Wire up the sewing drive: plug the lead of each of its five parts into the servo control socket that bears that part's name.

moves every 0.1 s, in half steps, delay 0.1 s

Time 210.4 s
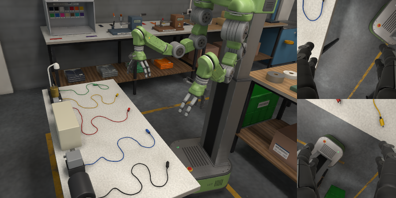C529 R488650600503599486418510557126t518426647i518574647m482574647r482426647e551619639 L559650499484599499565511575126t518574647i518426647m482426647r482574647e610623556

R502498502 L502498502
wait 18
B503501502
B512502506
R500500500 L500500500 B525504512
B537506518
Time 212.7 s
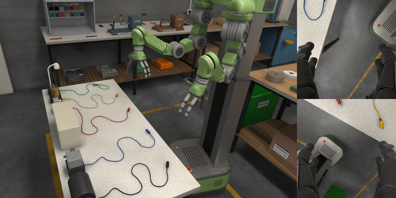C529 R486649597502599485417510555126t518426647i518574647m482574647r482426647e546619636 L558649497483599499564512576126t518574647i518426647m482426647r482574647e606623553

B545509522
B550510524
B552510525
B550509524
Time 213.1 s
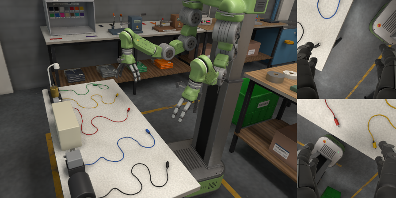C529 R469650581504599486414510550126t518426647i518574647m482574647r482426647e532619626 L547650485484599498560511579126t518574647i518426647m482426647r482574647e596623546

B544508522
B534506517
B522504512
B510502505
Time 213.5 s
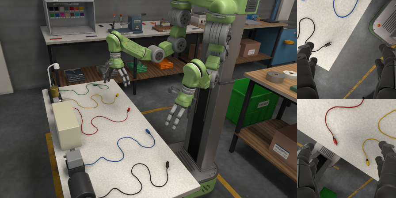C529 R455650563505599486411510545126t518426647i518574647m482574647r482426647e513618611 L539650473484599497555511583126t518574647i518426647m482426647r482574647e583623536

hold
hold
hold
hold
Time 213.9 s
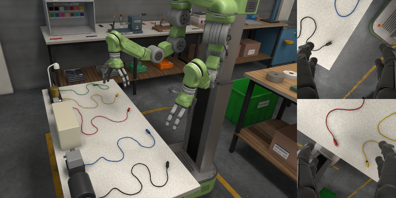C529 R457649564504599486411510545126t518426647i518574647m482574647r482426647e513619610 L541649474483599497555512583126t518574647i518426647m482426647r482574647e583623536

hold
hold
hold
hold
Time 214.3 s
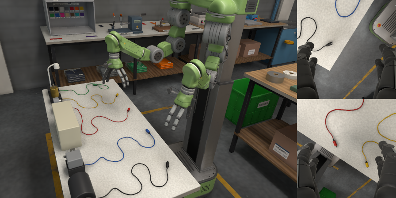C529 R455650563505599486411510545126t518426647i518574647m482574647r482426647e512619610 L539650473484599497555511583126t518574647i518426647m482426647r482574647e582623535

hold
hold
R498502510498494508500t500505500i500495500m500495500r500505500 L490498486498506500500t500495500i500505500m500505500r500495500
R491506518498488514500t500510500i500490500m500490500r500510500 L475500467498512498500t500489500i500511500m500511500r500489500e481490467
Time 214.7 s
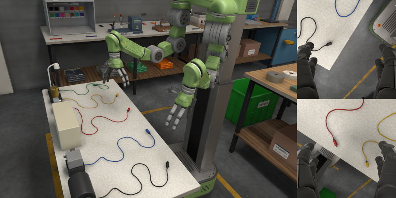C529 R456650564503599486410509544126t518427647i518573647m482573647r482427647e513619611 L539650472484599497556512582126t518573647i518427647m482427647r482573647e582623534

R487512528497480522500t500512500i500489500m500489500r500511500 L462500447496520498500t500488500i500512500m500512500r500488500e471478453
R485514536497474530500t500510500i500489500m500489500r500511500e516524512 L452500435492528498500t500490500i500511500m500511500r500489500e464474443
R481518547499466538500t500507500i500489500m500489500r500511500e524520517 L438502422490540496500t500493500i500511500m500511500r500489500e454476431
R478518553501462542500t500505500i500489500m500489500r500511500e527514523 L426504418488550496500t500495500i500511500m500511500r500489500e444478422
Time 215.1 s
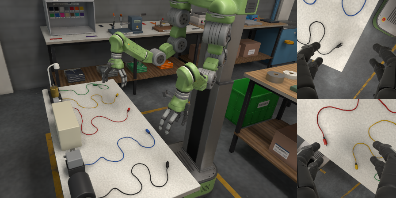C529 R451653571487598484404491527102t518441647i518558647m482558647r482442647e519626616 L529651459486599497571512569101t518559647i518442647m482442647r482558647e574618523

R476522559505458544500t500505500i500489500m500489500r500511500e531516525 L422508430486556496500t500495500i500511500m500511500r500489500e444484432
R474524563509456544500t500506500i500489500m500489500r500511500 L425512448486558496500t500494500i500511499m500511499r500489499
R470524567513454542500t500507499i500489495m500489495r500511495 L435516470486558496500t500493500i500511495m500511495r500489495
R470524569517454538500t500508500i500489491m500489491r500511491 L442516490486560496500t500492500i500512490m500512490r500488490
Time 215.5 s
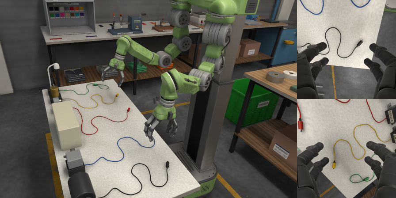C529 R445657583464591481407462495081t518448647i518545646m482545646r482455646e531633625 L514654447488599494593513535080t518552647i518456646m482456646r482544646e564615511

R466524569523454535500t500509499i500488485m500488485r500512485 L450518509488560496500t500491499i500513485m500513485r500487485
R466524571527454531500t500509496i500489488m500489488r500511488 L455520521490560494500t500491495i500511488m500511488r500489488
R464522571531454525500t500509492i500489492m500489492r500511492 L461520525490560494500t500491492i500510493m500510493r500490493
R462522573533454521500t500509489i500491497m500491497r500509497 L465520529490560496500t500491489i500503498m500503498r500497498
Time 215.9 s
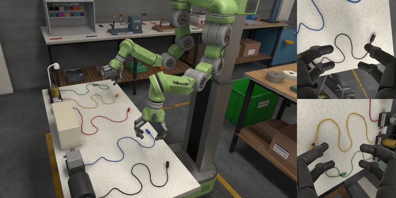C529 R437662597451585483425449458055t518460643i518530632m482530632r482470632e537636629 L505658450490599492599509492054t518540643i518471631m482471631r482529631e560615511

R462522573538452513500t500512488i500497499m500497499r500503499 L467518529492560496500t500489488i500504500m500504500r500495500
R462522573538452507500t500510492i500497500m500497500r500503500 L469516529492560496500t500490492i500504500m500504500r500496500
R462520571538452501500t500508495 L473514529494560496500t500492495
R462522571538452495500t500506499 L475514531494558496500t500502501i500504498m500504498r500496498
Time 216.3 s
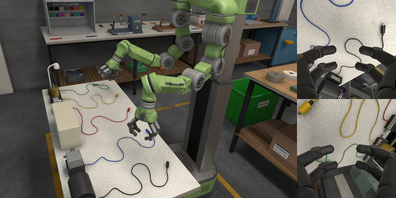C529 R430666610450586487445457428038t518471632i518525631m482525631r482475631e535636630 L499661455490599491589505456038t518529632i518475631m482475631r482525631e558616514

R462518571536450489500t500496502i500495498m500495498r500505498 L477512531494558496500t500493497i500513495m500513495r500487495
R462520569535450483500t500502500i500499500m500499500r500501500 L481514531494560496500t500498499i500502499m500502499r500498499
R462520565531452479500 L485514534494560494500t500492497i500507498m500507498r500493498
R464522561525454475500i500502501m500502501r500498501 L489514536494560494500t500500501i500493503m500493503r500507503
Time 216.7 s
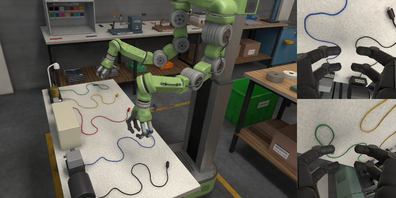C529 R421672626464593494477485404033t518474631i518523630m482523630r482477630e519631632 L494665462490599491559499419026t518524630i518482628m482482628r482518628e558616517

R468520557521456473500 L491512536494560494500t500500501
R473522551517460472500 L497514538496560496500i500494502m500494502
R477522541513466474500 L501514540496560494500
R479522535509470476500 L507514542496560494500
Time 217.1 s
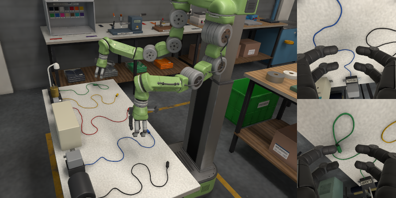C529 R416676635482598497501498400032t518476631i518524631m482524631r482476631e506625634 L492667469490599492525495403031t518524631i518477630m482477630r482523631e558617520

R485520528507476480500 L511514544498558494500
R487520524505482482500 L517514546498558494500
R491520518502486486500 L523516549498560492500e523494525
R494514512502490492500 L527516551498560492500
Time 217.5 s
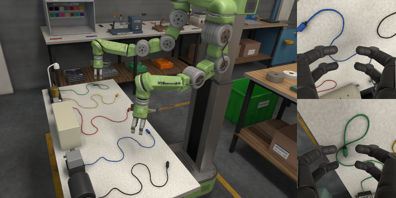C529 R413682641498600499518500402032t518476631i518524631m482524631r482476631e491616637 L495671479492600494477492403032t518524631i518476630m482476630r482524631e563617526

R500508506502494496500 L531518553500558492500
L534522555502556492500
L537520551502554494500e531510525
L537522549502548494500e531514523
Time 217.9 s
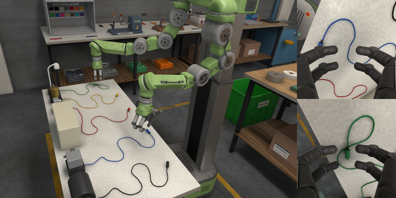C529 R412683642500600500521500402032t518476631i518524631m482524631r482476631e489614637 L501675490495600496440494420032t518524631i518476630m482476630r482524631e570618532

L533522543502542494500
L529520539502536494500
L527520533504530496500
Re498498500 L525522527504524496500e518516511
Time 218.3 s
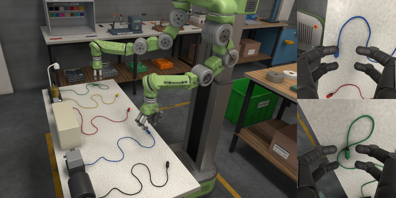C529 R412683642500600500520500402032t518476631i518524631m482524631r482476631e489615637 L507679498498600498423497437032t518524631i518476630m482476630r482524631e575619536

R502498500 L519520521502520498500e514518508
L514516516502514498500
L508508508
L504502502500502500500
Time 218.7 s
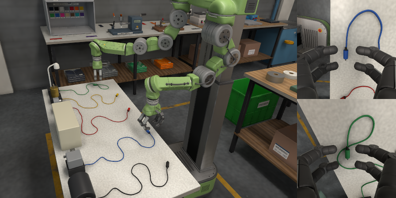C529 R412683642500600500520500402032t518476631i518524631m482524631r482476631e489615637 L510683502500600500415500447032t518524631i518476630m482476630r482524631e579622538

hold
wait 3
R504496498 L504500500
hold
L504498498
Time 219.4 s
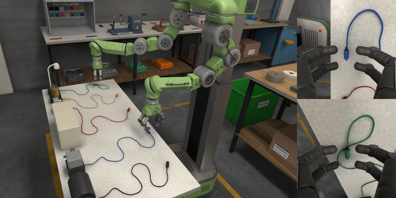C529 R412683642500600500520500402032t518476631i518524631m482524631r482476631e490615637 L510683502500600500415500447032t518524631i518476630m482476630r482524631e579622538

R504498500
hold
L502500500
R498506498t500505500i500495500m500495500r500505500 L502508500t500495500i500505500m500505500r500495500
